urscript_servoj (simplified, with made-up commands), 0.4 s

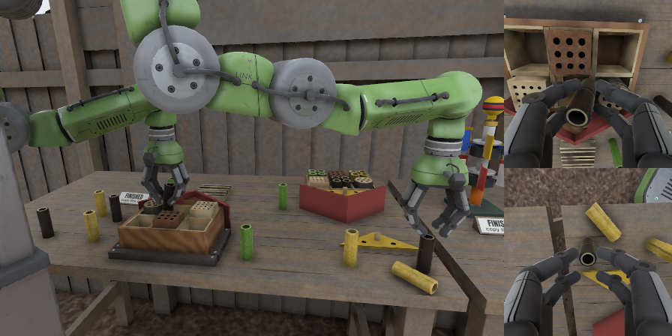R joints 39 8 59 26 143 114 -11, 466 -514 106, 0 0 -100, -40 92 0, 22, tips 18 -19 147, 18 19 146, -18 19 146, -18 -19 146. L joints -34 -50 65 90 50 -136 19, 292 62 114, 0 4 -100, -40 91 3, 17, tips 18 16 146, 18 -17 147, -18 -16 146, -18 16 146. Torso joints 793. Base. Camera -198 -526 404, 80 53 -29, 55 -84 -2
right: servoj([0.6869, 0.1354, 1.0300, 0.4557, 2.4901, 1.9837, -0.1835])
right: rq_move(211)
right: set_thumb([0.018, -0.019, 0.147])
right: set_index([0.018, 0.019, 0.146])
right: set_middle([-0.018, 0.019, 0.146])
right: set_ring([-0.018, -0.019, 0.146])
left: servoj([-0.5970, -0.8643, 1.1349, 1.5766, 0.8696, -2.3822, 0.3305])
left: rq_move(221)
left: set_thumb([0.018, 0.016, 0.146])
left: set_index([0.018, -0.017, 0.147])
left: set_middle([-0.018, -0.016, 0.146])
left: set_ring([-0.018, 0.016, 0.146])
set_torso([0.793])
set_base([0.000, 0.000, 0.0000])

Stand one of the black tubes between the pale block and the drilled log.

right: servoj([0.6870, 0.1346, 1.0307, 0.4562, 2.4900, 1.9839, -0.1836])
right: rq_move(210)
right: set_index([0.018, 0.019, 0.147])
left: servoj([-0.5891, -0.8907, 1.1660, 1.5925, 0.8918, -2.4042, 0.3400])
left: set_index([0.018, -0.016, 0.147])
left: set_middle([-0.018, -0.017, 0.147])
